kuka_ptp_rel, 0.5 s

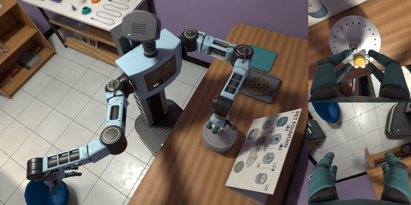R joints 101 25 82 85 80 94 -22, 216 -671 226, 0 0 -100, 0 100 0, 112, tips 19 -66 131, 19 66 131, -19 66 131, -19 -66 131. L joints 87 28 -84 97 -92 94 -20, 462 64 165, 0 -1 -100, 1 -100 1, 37, tips 19 26 131, 19 -27 131, -19 -27 131, -19 27 131. Torso joints 603. Base. Camera 712 -353 1201, -48 22 -85, 60 78 -14

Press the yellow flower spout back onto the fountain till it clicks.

L: PTP_REL {A1 -0.58, A2 1.10, A3 -0.32, A4 -0.49, A5 -0.58, A6 -0.63, A7 -1.61}
L: GRIP(22.3)
